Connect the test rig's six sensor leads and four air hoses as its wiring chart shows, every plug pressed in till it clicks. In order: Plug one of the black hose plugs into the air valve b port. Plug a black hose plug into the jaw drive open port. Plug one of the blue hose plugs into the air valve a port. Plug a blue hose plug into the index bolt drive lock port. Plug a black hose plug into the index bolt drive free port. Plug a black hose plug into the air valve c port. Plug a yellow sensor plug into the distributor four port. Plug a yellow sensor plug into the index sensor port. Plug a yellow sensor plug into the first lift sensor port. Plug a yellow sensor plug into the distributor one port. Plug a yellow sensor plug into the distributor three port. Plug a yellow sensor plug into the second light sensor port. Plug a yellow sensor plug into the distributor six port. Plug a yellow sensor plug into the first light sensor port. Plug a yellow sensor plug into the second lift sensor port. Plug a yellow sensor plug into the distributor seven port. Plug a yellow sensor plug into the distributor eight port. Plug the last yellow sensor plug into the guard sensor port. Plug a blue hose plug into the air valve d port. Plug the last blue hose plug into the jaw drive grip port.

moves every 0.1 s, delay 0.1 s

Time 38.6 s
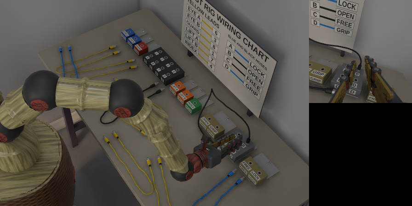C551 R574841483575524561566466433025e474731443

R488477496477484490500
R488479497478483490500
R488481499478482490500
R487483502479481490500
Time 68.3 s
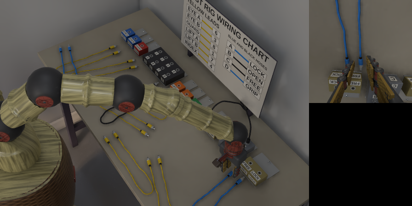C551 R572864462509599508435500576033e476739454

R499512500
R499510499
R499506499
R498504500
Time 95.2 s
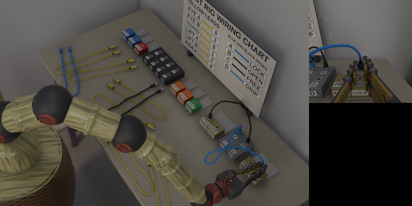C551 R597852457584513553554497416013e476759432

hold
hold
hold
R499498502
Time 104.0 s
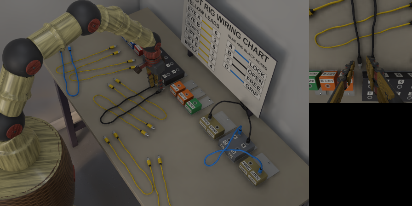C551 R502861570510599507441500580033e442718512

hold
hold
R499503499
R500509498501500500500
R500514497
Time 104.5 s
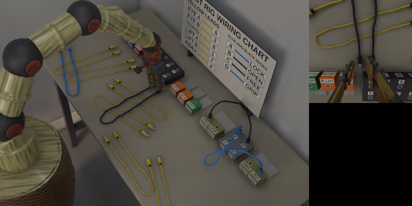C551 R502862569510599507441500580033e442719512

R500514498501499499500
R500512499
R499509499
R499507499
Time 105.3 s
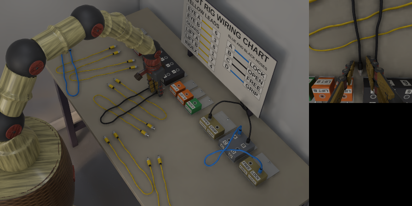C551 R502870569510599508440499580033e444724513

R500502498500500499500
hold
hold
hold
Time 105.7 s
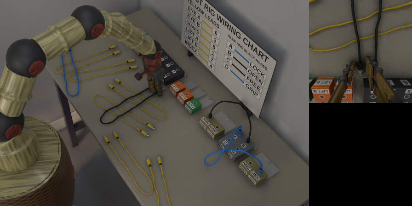C551 R502870569509599509440499580028e444724513

hold
hold
hold
hold
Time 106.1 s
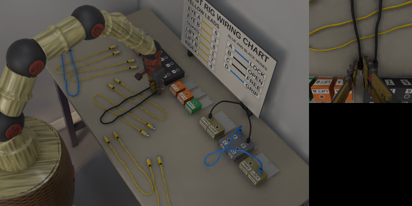C551 R502870569510599509440499580013e444724513

R499499497
R499495497
R499489498
R499483499
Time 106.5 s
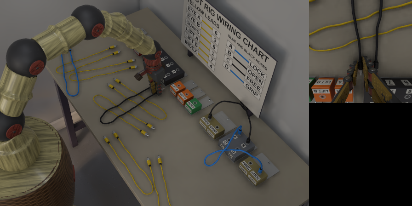C551 R503870569510599508440500580013e444724513

R498482499
R498485499
R499489499
R500494499
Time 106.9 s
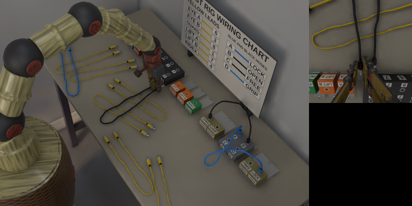C551 R502864569511599508440500580013e442720512

hold
hold
hold
R504488493500503501500
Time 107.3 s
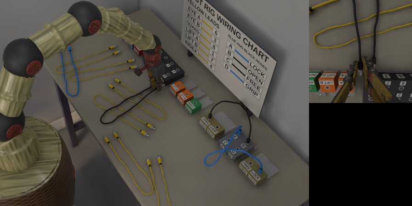C551 R502863569510599508440500580013e442719512

R509476486501506502500
R514465476502510503500
R514462465501514505500
R512464456502518507500
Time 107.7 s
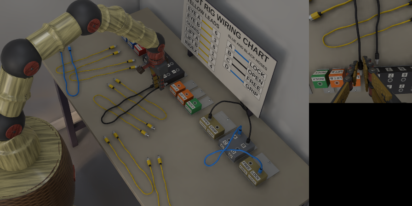C551 R506855564509599509447497585013e443713506

R509471450503520508500
R505478447503522508500
R503482446503523508500
R501486446504524509500
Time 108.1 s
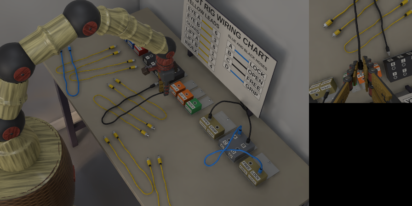C551 R510843544501599512474489596013e443703492

R501488448505525509500
R501489449506525509500
R502489451506525509500
R503490452507525508500
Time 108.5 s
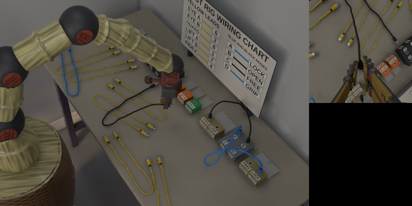C551 R511838522495598521512480597013e444697478

R504491453507525508500
R503493454508526508500
R505492455508526507500
R505493455509526506500
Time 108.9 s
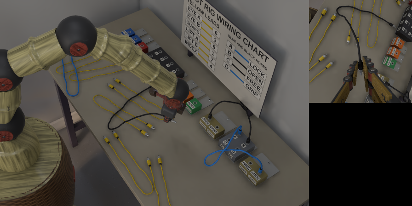C551 R512835502494594534549473583013e444695464

R506492455509525506500
R506494455510525506500
R507494456510526505500
R507494456511526504500
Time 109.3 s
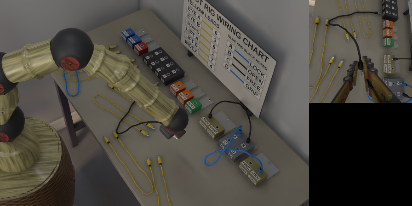C551 R515832484501588548578469554013e443694450

R507494456511525503500
R507495456512525503500
R508495456512525502500
R509495455513525502500
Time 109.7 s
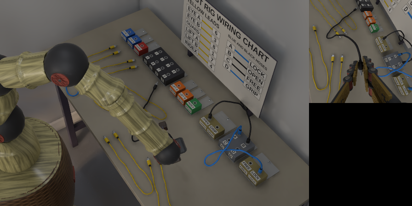C551 R518830465517579559593468515013e441695438

R509496455513525501500
R514495454513524500500
R518495455513523499500
R528495459514522498500
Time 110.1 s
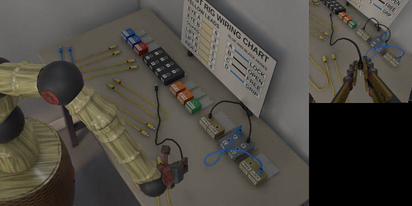C551 R523829445539567564592470475013e439698425

R538495467515520497500
R549496486516515496500
R556497505516511496500
R557499524516507496500
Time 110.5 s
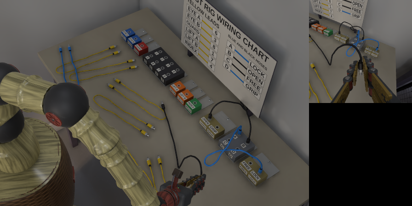C551 R538827431558551564580477445013e444707416

R553500535515505496500
R550502542515504496500
R548502544514502496500
R547506544513501497500
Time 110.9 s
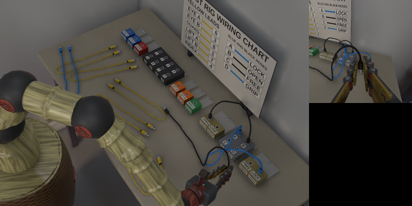C551 R562828443565533568575487435013e458721419

R546510543511501498500
R540517540509500498500
R532523535508500498500
R522529527506501499500
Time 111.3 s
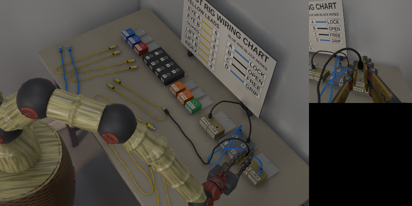C551 R583834459566520573575496434013e471739426

R513530520504501499500
R506527513
R502524508
R500518505500500500500
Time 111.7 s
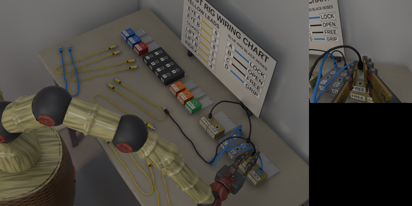C551 R590846466566514573574500433013e477756429

R499512503
R498505502
R498500502
hold
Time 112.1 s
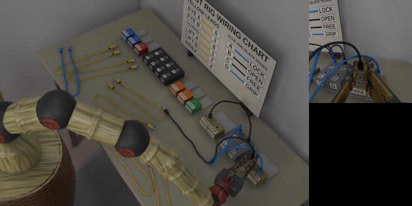C551 R590853467566514573574500433013e478762430

hold
hold
hold
R499498502
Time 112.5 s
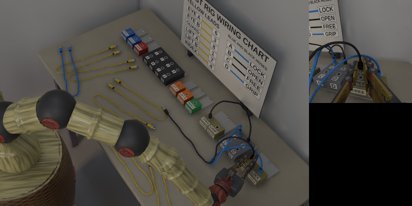C551 R590853467566514573574500433013e478762430

R498498503
hold
hold
hold
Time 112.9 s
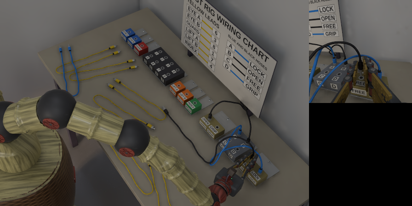C551 R590853468567514573574500433013e478761430

R499501501
R500504500500500499500
R499504500
R499503500
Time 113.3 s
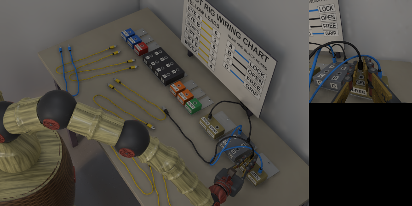C551 R591854468566513574574499433013e479763430

R498503501
R498503501
R498503501
R499504501
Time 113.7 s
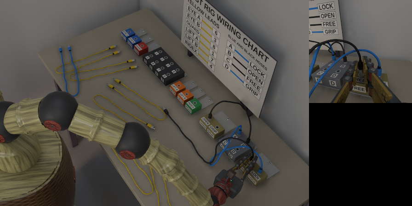C551 R590856468567513573574499433013e479765430

R498508500
R498510500
R498514499
R497514499
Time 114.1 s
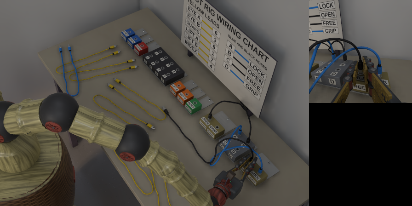C551 R590858468566512574574499433013e479768430

R497514499
R497510500
R498503500e497500502
R498497501e495498503
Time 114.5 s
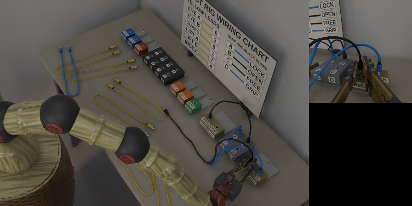C551 R590859468566511574575499433013e480771430

R498496501e496498502
Re500500501
R498496500
hold
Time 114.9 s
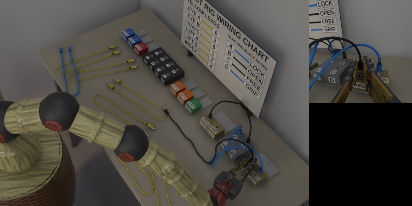C551 R591859468567513573574499433013e478769430

R498496500500500500512
hold
hold
hold
hold
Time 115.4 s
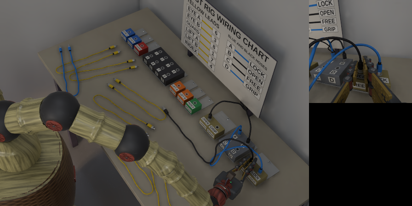C551 R591859468567513573574499433013e478768430

hold
hold
hold
R498498500
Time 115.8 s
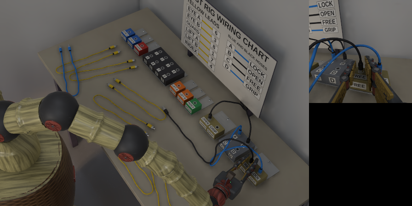C551 R590859468567513573574499433025e478768430

R491495492
R483490483499500499500
R477476476496499498500
R475462475492498496500
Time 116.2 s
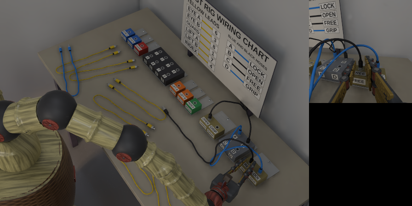C551 R586857463567514573574498433025e476765428

R476451478487496494500
R476450484483494492508
R474454497480490491500
R469464511479487490500
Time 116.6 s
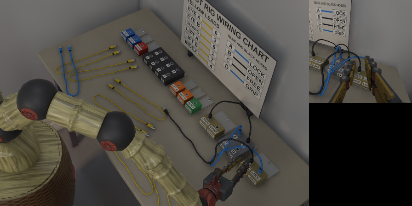C551 R576837454565522573576478439025e469743423

R469474522479484490500
R470482528480482489500
R472488530480481489500
R473492530481481489500
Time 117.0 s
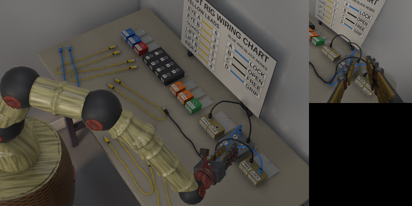C551 R563828463553536577581451468033e460725428

R475494529482480488500
R477495529483478488500
R479496528483478488500
R480498527484477488500
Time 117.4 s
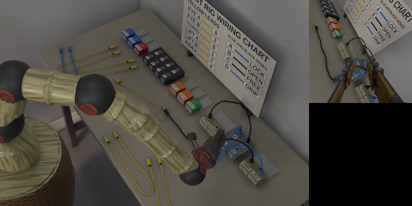C551 R554826475537549579575434506033e456717434

R480499525485477488500
R481499524486477488500
R482499524487476488500
R482499523487476488500
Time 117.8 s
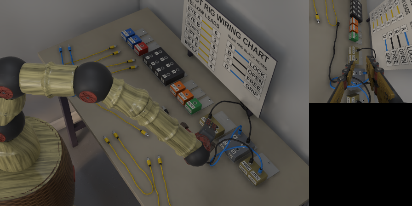C551 R546827486521561576554428543033e455713441

R483499523488476487500
R483499522489475487500
R483500522490475488500
R485499521490475488500
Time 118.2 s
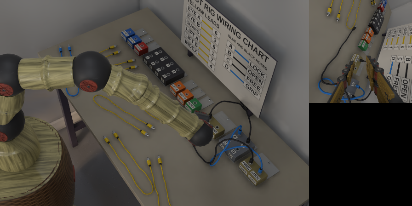C551 R539827496507571570520430569033e454710448

R485500521491475488500
R484500521492475488500
R484501521492475489500
R485500520492474489500
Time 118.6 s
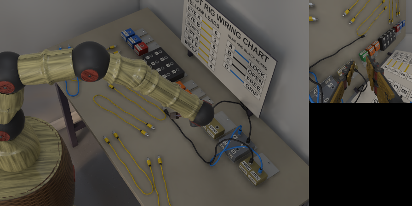C551 R533828505496580560480440578033e452708456

R485500520493474489500
R485500521494474489500
R485501521494473489500
R485501521495473489500e498505519
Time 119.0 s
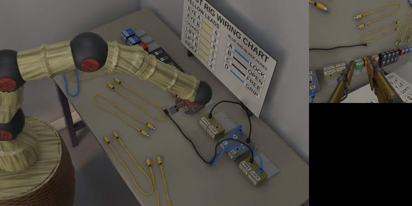C551 R527829514489587548442455568033e451707463

R485501522495473490500
R484501522495473490500
R485501523496473490500
R484504523496473490500
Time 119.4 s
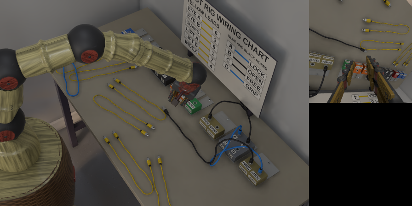C551 R521830524486592536414470542033e448707472

R484507523496473491500
R485511522497473491500
R487519520497473491500
R489527517497474491500
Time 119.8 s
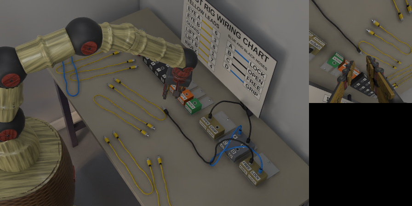C551 R515835534486596525401484505033e446709480

R493534511497475491500
R496538506497477491500
R498538502498481493500
R499534500499485494500
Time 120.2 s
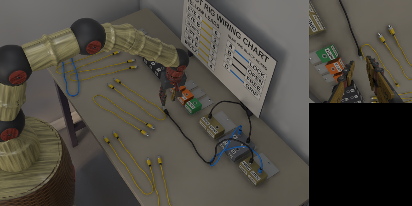C551 R513850539491598515405496470033e447716488

R500526499499490496500
R499517499499494497500
R499508499500497498500
hold
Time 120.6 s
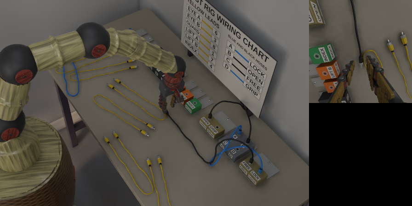C551 R513861540494599512410499457033e449722491

hold
hold
hold
hold
R499499498
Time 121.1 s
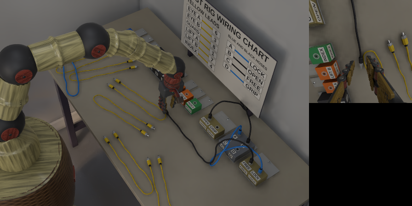C551 R513861540494599513410500457033e449723491

R499499497
hold
hold
hold
R502499495500500500493
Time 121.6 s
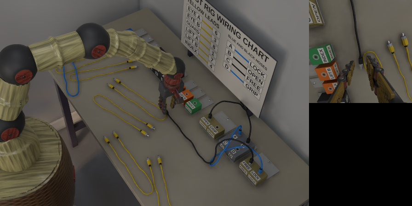C551 R513862539494599513410500457033e449723491

R504500490
R506502486
R507503484
R508504483
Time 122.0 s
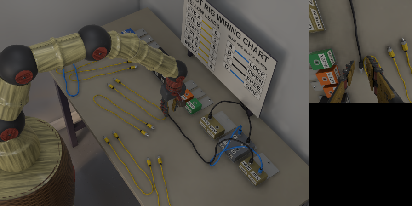C551 R515863535494599513410500457029e450723489

R508504483
R507506484
R506508486
R503510491
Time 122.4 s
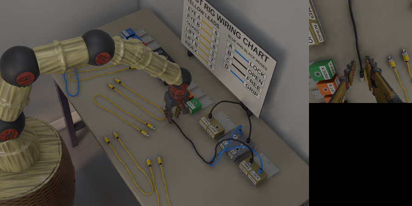C551 R519866528494599513410500457026e453725486

R501509496
R499507499
R498504499
R497501501
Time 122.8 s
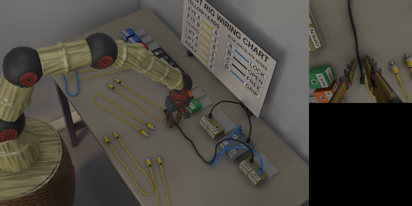C551 R520870527494599512410500457026e455728486

R496501504
R494501508
R493501511
R492501513
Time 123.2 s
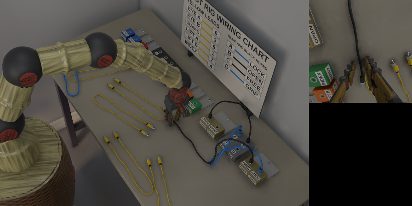C551 R519870529494599512410500457026e454728487

R491501513
R491501513
R491501512
R493501511
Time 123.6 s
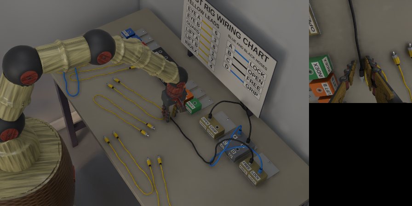C551 R516870535494599511410500456026e453728490

R494501509
R494501507
R493501506
hold
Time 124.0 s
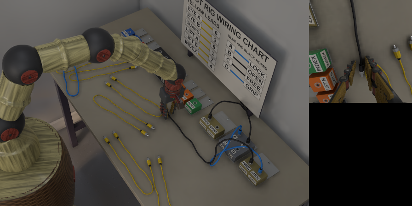C551 R514870539494599511410499456026e452729492

hold
hold
hold
R499501499501500500474
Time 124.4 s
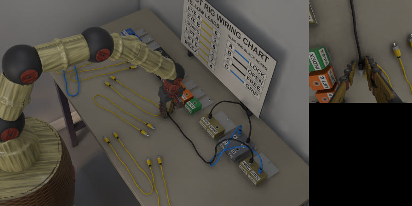C551 R513870539494599512410500456026e452728493

Re498509498
hold
hold
hold
hold
